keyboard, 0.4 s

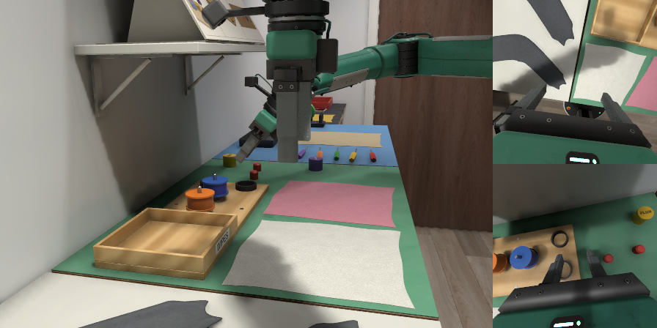R -10 230 1012, -59 80 15, 26 1 97, 47. L 56 100 507, 0 100 0, 24 0 97, 110. Base. Camera 313, 0 24 97, 100 2 0

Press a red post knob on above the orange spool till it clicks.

R> d31 f15 w64
